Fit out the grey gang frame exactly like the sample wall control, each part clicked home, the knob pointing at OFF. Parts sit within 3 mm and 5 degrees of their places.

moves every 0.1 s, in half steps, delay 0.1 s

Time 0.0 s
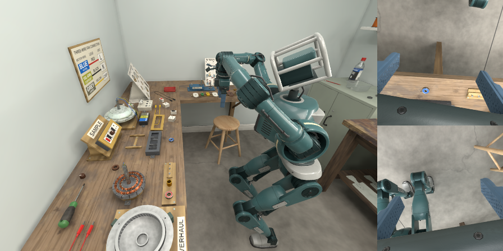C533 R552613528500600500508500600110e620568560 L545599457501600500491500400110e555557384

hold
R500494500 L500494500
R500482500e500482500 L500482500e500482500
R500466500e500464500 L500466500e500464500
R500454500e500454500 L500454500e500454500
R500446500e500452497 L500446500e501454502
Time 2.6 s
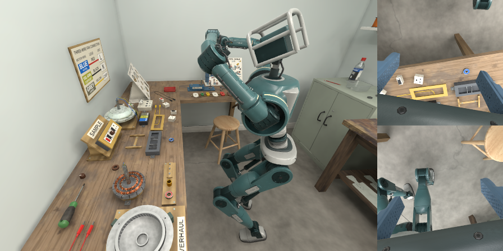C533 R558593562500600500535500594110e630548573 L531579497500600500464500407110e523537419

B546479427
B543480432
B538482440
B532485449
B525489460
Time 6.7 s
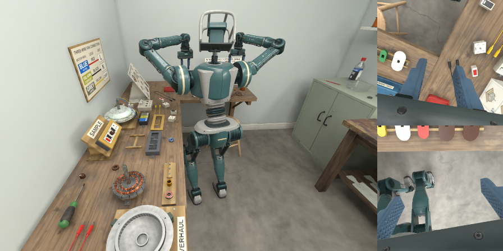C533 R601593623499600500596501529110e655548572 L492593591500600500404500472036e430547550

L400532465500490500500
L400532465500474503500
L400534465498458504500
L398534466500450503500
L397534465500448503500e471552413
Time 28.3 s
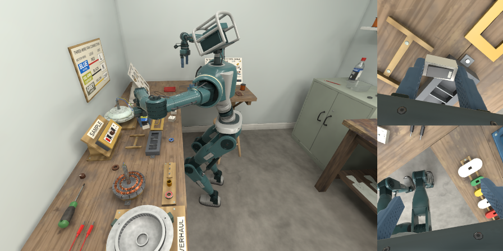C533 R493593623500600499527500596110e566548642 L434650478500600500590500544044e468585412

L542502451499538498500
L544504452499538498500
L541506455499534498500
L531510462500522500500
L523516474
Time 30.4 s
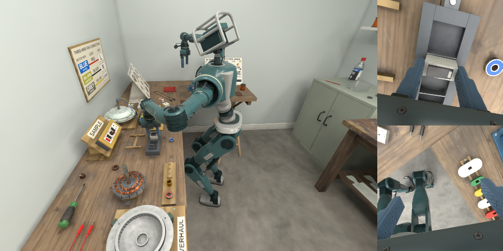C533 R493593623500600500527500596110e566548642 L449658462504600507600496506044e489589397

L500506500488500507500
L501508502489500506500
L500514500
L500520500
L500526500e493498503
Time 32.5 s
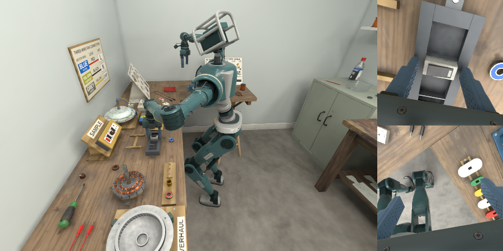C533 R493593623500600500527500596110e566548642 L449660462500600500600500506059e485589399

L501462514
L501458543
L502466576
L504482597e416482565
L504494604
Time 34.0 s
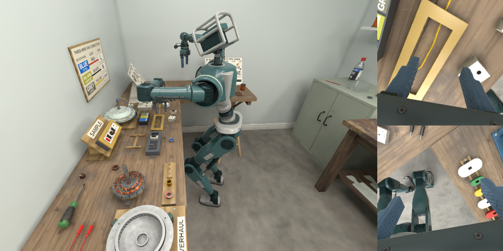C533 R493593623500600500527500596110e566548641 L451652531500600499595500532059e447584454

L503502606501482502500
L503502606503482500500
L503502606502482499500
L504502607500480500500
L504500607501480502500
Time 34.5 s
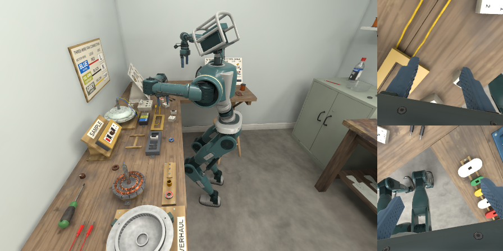C533 R493593623500600500527500596110e566548641 L452653559501600499588500548059e448587482

L503500603501482502500
L501504594503484500500
L501508581503486500500
L498514555501488502500
L498518532501492502500
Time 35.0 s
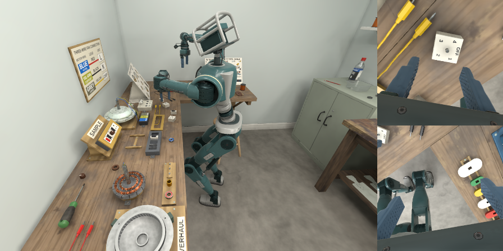C533 R493593623500600500527500596110e566548641 L453653584501600500579500561059e458590508

L496514514
L498506504
hold
hold
hold
L497524500
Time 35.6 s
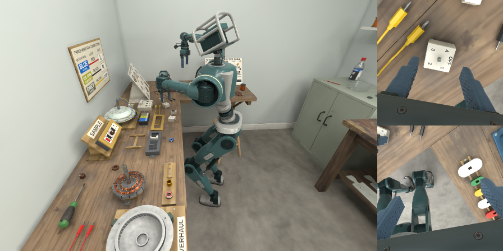C533 R493593623500600500527500596110e566548641 L453656587500600500578500563059e461591512

L496544501
L498548501
L498536501
L500520500
hold
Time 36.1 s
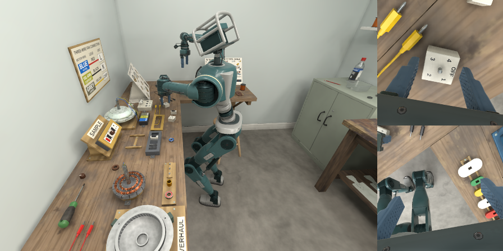C533 R493593623500600500527500596110e566548641 L453665587500600500578500563059e462596513

L500502500
L500500500498500501474
hold
hold
hold
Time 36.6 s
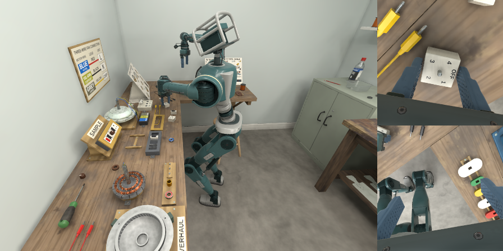C533 R493593623500600500527500596110e566548641 L453665587500600499578501563046e462597514

hold
hold
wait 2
L500478500
L500452497
L501430479
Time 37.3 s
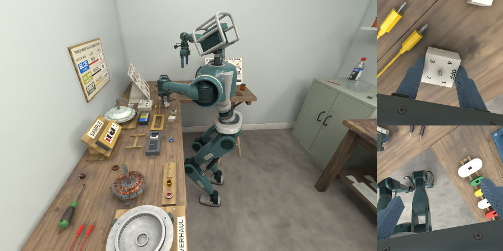C533 R493593623500600500527500596110e566548641 L452662587500600499578501563044e462596514

L501422456
L497440426
L498468404500496497500
L499488396500474497500
L499496396499450498500
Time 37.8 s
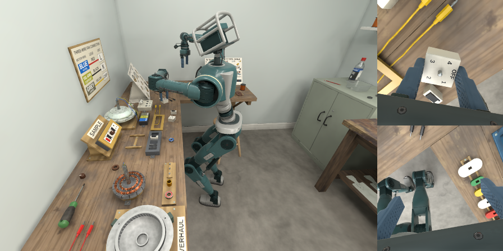C533 R493593623500600499527501596110e566548641 L452648570500600500576500565044e452586498

L500500398499438498500
L498500399499434498500
L498502399499430498500
L498502399499430498500
L498500399499432498500
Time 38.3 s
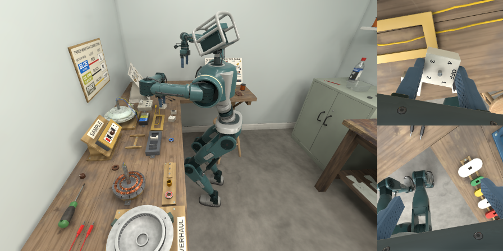C533 R493593623500600499527501596110e566548641 L452648543500600500527500596044e446583471

L497500397497432500500e508490401
L497502397497430500500e515488401
L498502399499430498500
L499502400500432500500
L498500399500432500500
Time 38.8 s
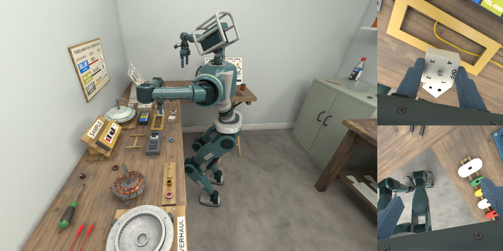C533 R493593623500600499527501596110e566548642 L451648516500600500466500594044e449581445

L498500399499432498500
L499500400499432498500
L499500400497432500500
L498500402498434501500
L497500400498434501500
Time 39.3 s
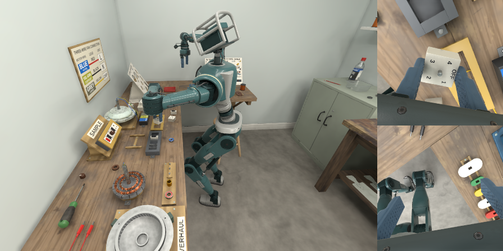C533 R493593623500600499527501596110e566548642 L451648489500600499417501555044e462583419

L498500399500432500500
L499500400500432500500
L498502402499436498500
L499506409499458498500
L499510419498480501500
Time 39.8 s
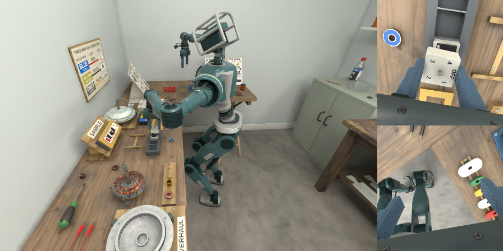C533 R493593623500600499527501596110e566548642 L451648463501600499400501499044e484587399

L499518442498494501500
L498522468
L498518488
hold
L500500500
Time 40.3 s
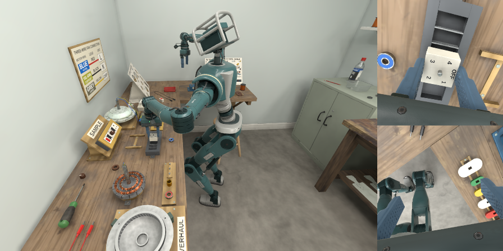C533 R493593623500600500527500596110e566548642 L450652452500600499400500494044e496589394

hold
L500500500
hold
L500502500
L497512500498500494500
L493522501496500488500
L494524502496500488500
L498518501
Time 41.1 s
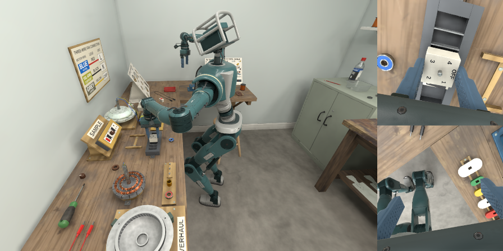C533 R493593623500600500527500596110e566548642 L450655452504600497400504494044e493589395

L500512500499500498500
L498506501
L497504503
L497502503501500502500
L498502501504500505500
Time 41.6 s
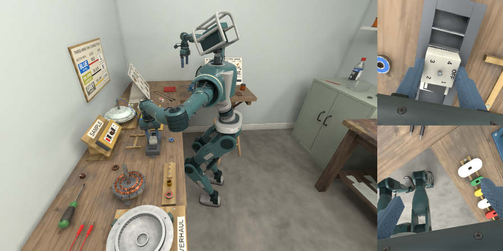C533 R493593623500600500527500596110e566548642 L449658453507600496400507494044e490589396

L498504501503500507500
L500506500505500509500
L500508500503500507500
L500514500504500505500
L500520500
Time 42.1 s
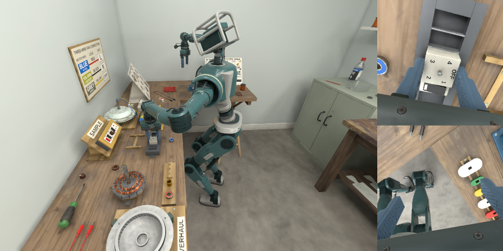C533 R493593623500600500527500596110e566548642 L449659453502600499400502494044e493589395

L500526500
L500530500
L500526500
hold
hold
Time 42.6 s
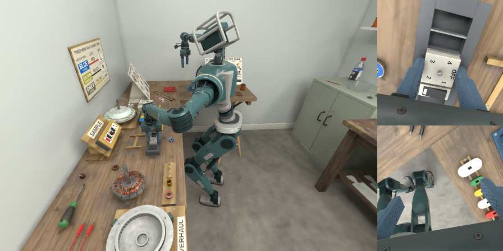C533 R494593623500600499527501596110e566548642 L449661453501600499400501494044e493590395

L500510500
L500498500
L500494500
hold
hold
hold
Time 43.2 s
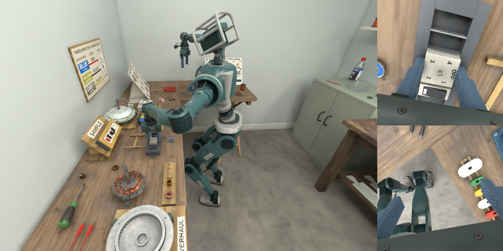C533 R493593623500600500527500596110e566548642 L449661453501600500400501494044e493590395

L500496500500500500515
hold
hold
hold
L500496500
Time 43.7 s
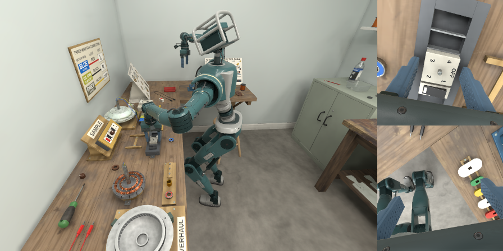C533 R493593623500600500527500596110e566548642 L449661453501600500400501494059e494590395

L501478504
L504460515
L511458545
Re500500500 L517468576e444484527
L522484595500502500500
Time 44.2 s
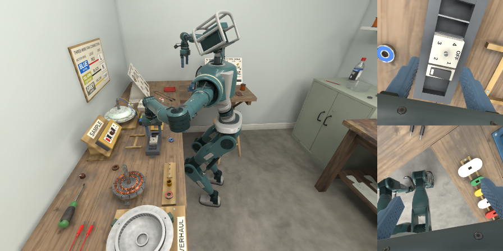C533 R493593623500600500527500596110e566548642 L451653459501600500400501494059e492589396

L521494596500508500500
L521502583499530498500
L517500569500554500500
L513500561502566499500
L513500561502568499500e450486550
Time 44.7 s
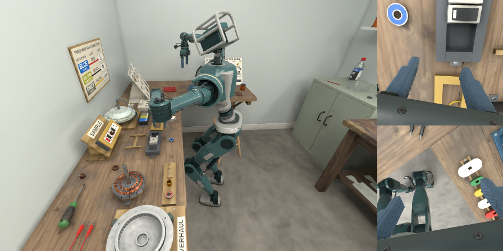C533 R493593623500600500527500596110e566548642 L456652479501600499401501515059e472586408

L512502560500566500500
L514500558500566500500
L514500558500568500500
L514500558500568500500
L512502560500566500500
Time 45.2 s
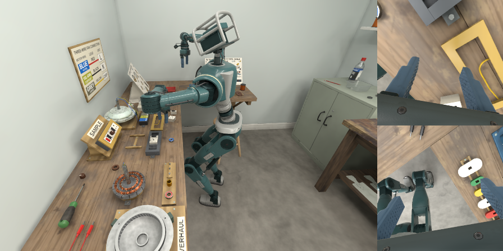C533 R493593623500600500527500596110e566548642 L460652497500600498433502574059e460583422

L514502558502566499500
L515500560502566499500e470494562
L514500558500566500500e473492565
L512500560500566500500e476494563
L513500561500566500500
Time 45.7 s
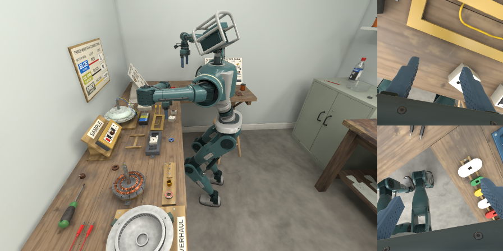C533 R493593623500600500527500596110e566548642 L463652513500600498488502599059e451582439

L515500560502566499500
L514500558502566499500
L514502558503566500500
L514502558501566502500
L514500558500566500500
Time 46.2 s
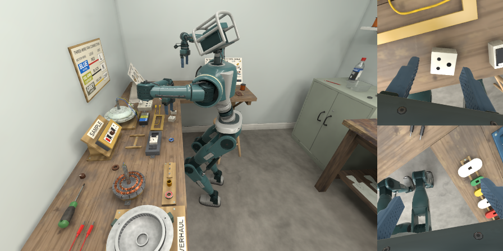C533 R493593623500600500527500596110e566548642 L467652528500600499548501588059e447583456

L512500560500568500500
L512500560502568499500e502496563
L514502558502566499500
L514504558502566499500
L514506556500564500500
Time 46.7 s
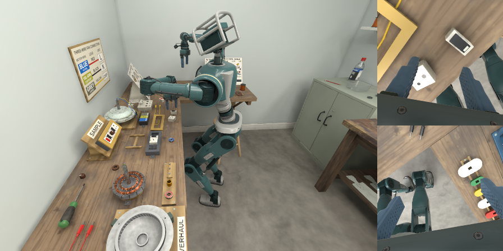C533 R493593623500600500527500596110e566548642 L470653544500600499590500544059e446583473

L509512544501556502500
L507518531503546500500
L504514515502526499500
L501506504
hold
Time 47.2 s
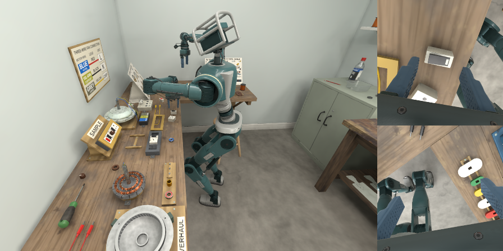C533 R493593623500600500527500596110e566548642 L472656553500600500600500506059e448586483

hold
L499522498
L499542498
L500546500
L498536501
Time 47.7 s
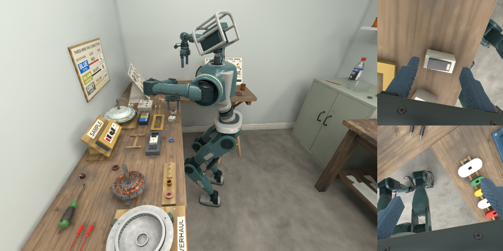C533 R493593623500600500527500596110e566548642 L472661553500600500600500506059e448589483

L500520500
hold
hold
L500500500500500500474
hold
hold
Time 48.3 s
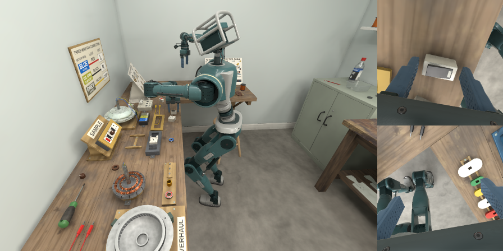C533 R493593623500600500527500596110e566548642 L472665553500600500600500506059e448591484

hold
hold
hold
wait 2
L499478498
L499452496
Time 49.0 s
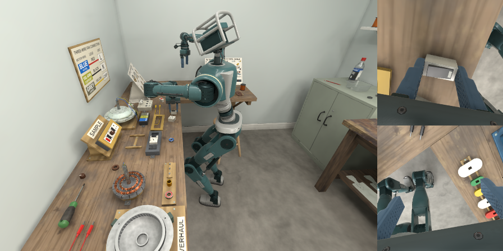C533 R493593623500600500527500596110e566548642 L472665553500600500600500506044e448591484

L497430480
L492424458
L486440429
L480466405
L478486392
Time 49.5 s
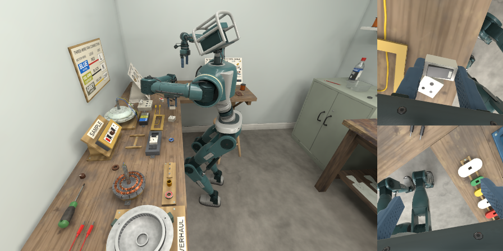C533 R493593623500600499527501596110e566548642 L470649544500600501600500506044e446582473

L476496391e510490384
L478502392e519492387
L478502392
L478502389
L478500389
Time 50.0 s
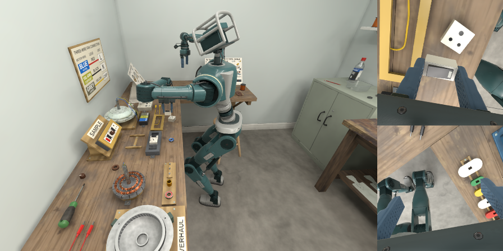C533 R493593623500600499527501596110e566548642 L464648516500600501600500506044e450581442

L478500392
L476500391
L476500391
L478500392e588506411
L479500391
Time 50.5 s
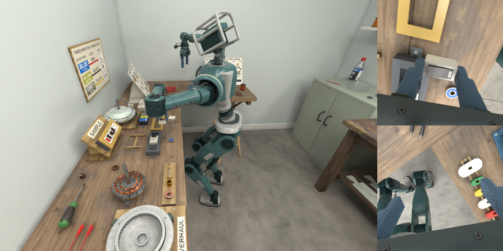C533 R493593623500600499527501596110e566548642 L458648486500600501600500506044e468584412

L478500392
L476502391
L478502392
L480506401
L483512419
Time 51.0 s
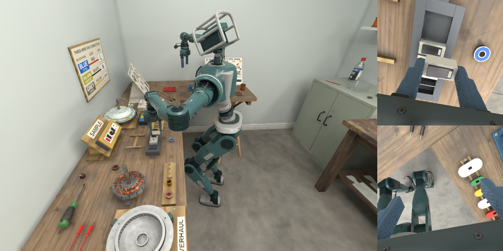C533 R493593623500600499527501596110e566548642 L452648458500600501600500506044e493588395

L489520445
L492524471
L496518488
hold
L500500500
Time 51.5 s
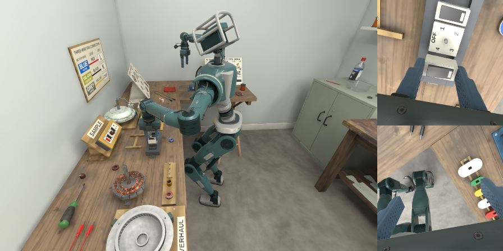C533 R493593623500600499527500596110e566548642 L450652445501600500600499506044e502590392

hold
hold
L502512499508500494500
L503522497515498490500
L503524497514498492500
L502518499507500497500
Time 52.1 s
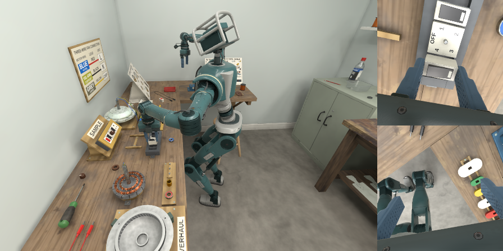C533 R493593623500600500527500596110e566548642 L450655444504600505600496506044e503590391

L500512500
L499508498
L497504497
L497502497498500501500
L499502498494500502500
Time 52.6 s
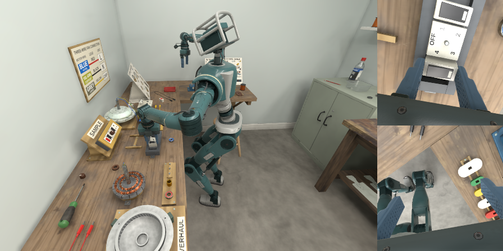C533 R493593623500600500527500596110e566548642 L450658444506599509600494506044e503590391

L500504500489500506500
L500506500488500507500
L500508500491500508500
L500514500
L500520500
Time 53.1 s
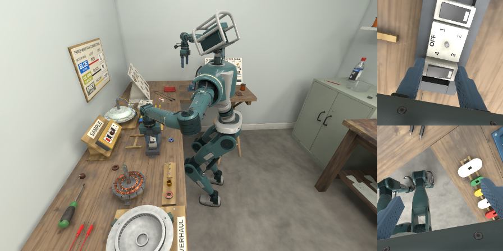C533 R493593623500600499527500596110e566548642 L450659444501600502600499506044e502590392

L500526500499500498500
L500530500
L500528500
L502522499500500500500
hold
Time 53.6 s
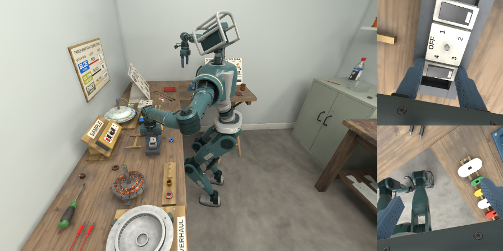C533 R494593623500600499527501596110e566548642 L450661444500600500600500506044e501590392

hold
L500510500
L500498500
L500496500
hold
L500496500
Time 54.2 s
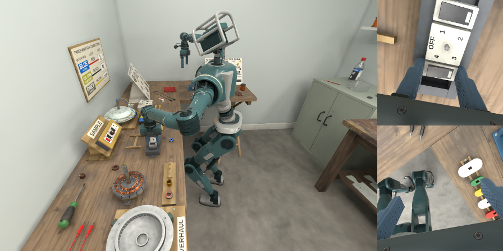C533 R493593623500600500527500596110e566548642 L450661444501600500600499506044e501590392

hold
L500496500500500500515
hold
hold
hold
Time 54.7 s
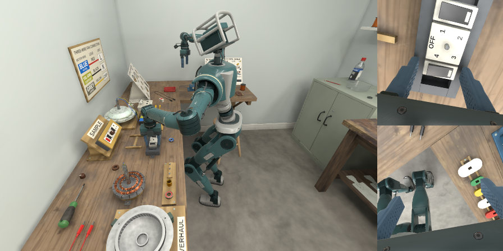C533 R493593623500600500527500596110e566548642 L450660444500600500600500506059e502590392

L501496502
L501478504
L504462515
L512460544
L519468575500502500500
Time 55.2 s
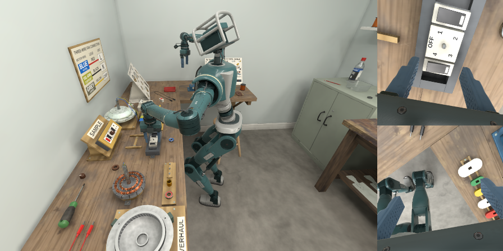C533 R493593623500600500527500596110e566548642 L451655447500600500600500506059e502590392

L521482591500512500500
Re498500501 L524494594500524500500e422484534
L524500591502542499500
L521502583502558499500
L522504582500566500500
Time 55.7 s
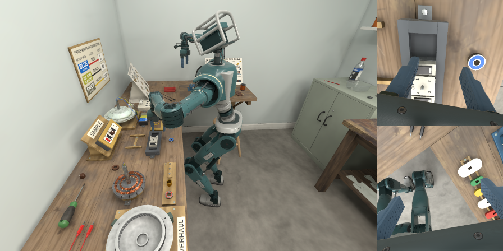C533 R493593623500600500527500596110e565548642 L457652470500600500599500483059e485587399

L520502582500568500500
L521500581500566500500e427486566
L521502581500566500500e431486568
L521502581500566500500e435488575
L518500580502566499500e443492582
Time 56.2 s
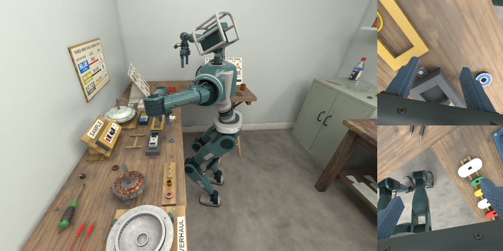C533 R493593623500600500527500596110e565548642 L462652491500600499570499429059e465584416

L520500582502566499500
L521502581500566500500
L521502581500566500500
L520502582501566502500
L519504577501562502500
